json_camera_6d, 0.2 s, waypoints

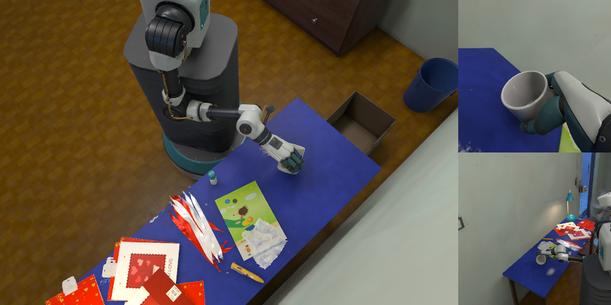R 227 31 1197, 39 57 72, 72 30 -63, 72, tips 16 4 125, 21 90 126, 4 91 125, -13 88 122, -27 86 110. Camera 1205, -5 -39 -92
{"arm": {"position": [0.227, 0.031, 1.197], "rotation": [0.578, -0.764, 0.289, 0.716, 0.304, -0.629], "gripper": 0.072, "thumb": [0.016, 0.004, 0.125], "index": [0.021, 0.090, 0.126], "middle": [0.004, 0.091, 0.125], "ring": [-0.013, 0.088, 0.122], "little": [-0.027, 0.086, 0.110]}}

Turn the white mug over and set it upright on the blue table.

{"arm": {"position": [0.230, 0.029, 1.196], "rotation": [0.640, -0.758, 0.125, 0.622, 0.416, -0.663], "gripper": 0.057, "thumb": [0.015, 0.044, 0.118], "index": [0.021, 0.069, 0.125], "middle": [0.004, 0.080, 0.124], "ring": [-0.013, 0.084, 0.122], "little": [-0.028, 0.090, 0.108]}}
